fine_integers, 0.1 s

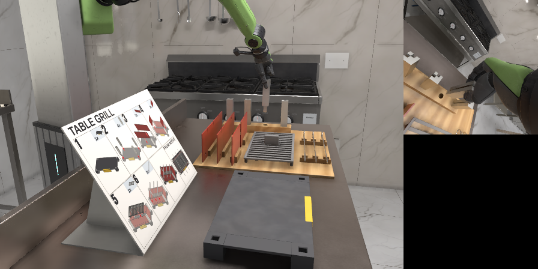R 437 -586 1080, 9 -25 -96, 94 35 -1, 21, tips 16 27 124, 24 63 125, 7 62 125, -10 41 58. Base. Camera -875 -1200 1318, 78 56 -30, 58 -82 -2
43743,-58561,107963,16580,23928,-2345,2077,1571,2666,12419,2351,6253,12519,674,6232,12521,-952,4068,5765,0,0,0

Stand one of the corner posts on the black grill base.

43728,-58506,108094,16576,23914,-2364,613,1700,4658,11835,2262,5285,12224,556,5288,12177,-955,4070,5757,-4,0,-64
